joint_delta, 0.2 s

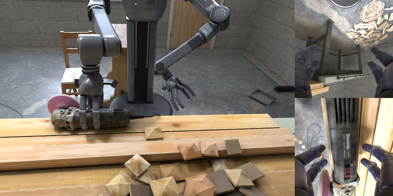R joints 82 7 -91 22 84 -73 16, 893 -241 907, 17 -4 -99, 99 0 17, 95, tips 22 -57 176, 22 57 176, -22 57 176, -22 -57 176. L joints 68 34 -120 101 -155 91 -126, 483 247 677, 47 57 -67, -77 63 0, 140, tips 23 80 176, 22 -80 176, -22 -79 176, -22 80 176. Torso joints 665. Camera 1504 -103 1420, -82 9 -57, 8 100 4

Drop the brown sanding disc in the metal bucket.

R478590569660414489570504t500498500i500502500m500502500r500498500 L499499500500499501501499t500500500i500500500m500500500r500500500 T501
